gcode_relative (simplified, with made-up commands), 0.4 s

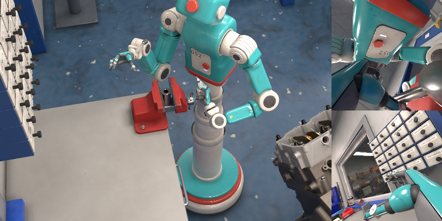R 378 -126 314, 74 67 6, 60 -69 41, 63, tips 10 -8 81, 14 69 82, 3 70 83, -8 70 80, -19 69 68. L 182 30 118, 21 -94 25, 85 5 -53, 56, tips 10 17 77, 10 -69 82, 4 -29 49, -6 -27 43, -14 -26 39. Camera 1281 748 1661, -49 -38 -79, -57 82 -4

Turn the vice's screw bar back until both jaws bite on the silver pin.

T1 G91 G1 X-1.7 Y-0.8 Z0.4
T2 G91 G1 X-37.9 Y-40.4 Z-22.3 A0.0 B0.0 C0.0 S38.7
T2 M100 (thumb) 0.6 -8.8 1.6
